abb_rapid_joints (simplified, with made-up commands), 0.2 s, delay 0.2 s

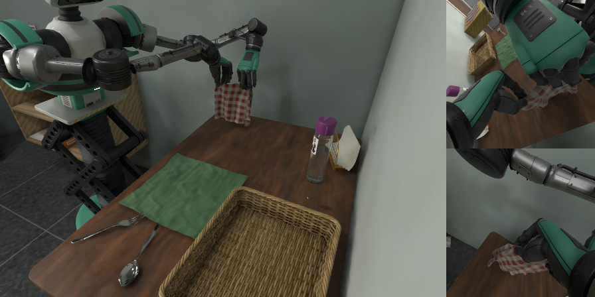R joints 91 -17 -84 57 97 -50 -23, 425 332 198, 0 15 -99, -2 99 16, 0, tips 15 36 124, 21 50 125, 5 52 126, -13 48 122, -28 49 110. L joints 66 46 -31 72 85 -106 -72, 541 333 200, -1 16 -99, -1 99 16, 0, tips 15 -36 124, 21 -50 125, 9 -51 126, -13 -47 122, -27 -49 110. Torso joints 226. Base. Camera 944 -634 589, -39 74 -55, 89 46 -2
T_ROB_R: MoveAbsJ [91.5,-17.0,-84.2,57.1,96.6,-49.5,-23.1], v10, fine, tool0;
T_ROB_R: g_MoveTo 0.0;
T_ROB_R: Set_thumb [14.6,36.4,124.5];
T_ROB_R: Set_index [21.4,50.1,125.5];
T_ROB_R: Set_middle [5.4,52.1,125.8];
T_ROB_R: Set_ring [-12.7,47.8,122.0];
T_ROB_R: Set_little [-28.0,48.9,109.6];
T_ROB_L: MoveAbsJ [65.9,46.2,-31.3,71.9,85.3,-106.1,-72.1], v10, fine, tool0;
T_ROB_L: g_MoveTo 0.0;
T_ROB_L: Set_thumb [15.4,-35.7,124.3];
T_ROB_L: Set_index [21.0,-49.9,125.5];
T_ROB_L: Set_middle [8.6,-51.0,125.8];
T_ROB_L: Set_ring [-12.7,-46.9,121.7];
T_ROB_L: Set_little [-27.2,-49.0,109.6];
Set_torso [226.1];
Set_base [0.0,0.0,0.0];

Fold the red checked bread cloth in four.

T_ROB_R: MoveAbsJ [89.0,-13.1,-85.4,61.9,95.0,-47.5,-22.5], v150, fine, tool0;
T_ROB_R: Set_thumb [20.5,75.0,103.6];
T_ROB_R: Set_index [18.5,28.9,114.7];
T_ROB_R: Set_middle [4.9,41.7,120.2];
T_ROB_R: Set_ring [-12.5,47.2,121.6];
T_ROB_R: Set_little [-27.9,48.8,109.5];
T_ROB_L: MoveAbsJ [62.9,45.8,-31.6,74.7,84.3,-103.1,-71.0], v150, fine, tool0;
T_ROB_L: Set_thumb [19.7,-73.4,105.2];
T_ROB_L: Set_index [19.0,-29.0,114.5];
T_ROB_L: Set_middle [5.4,-39.1,119.6];
T_ROB_L: Set_ring [-12.6,-47.2,121.6];
T_ROB_L: Set_little [-27.1,-49.4,109.6];
Set_base [0.0,-0.2,0.0];
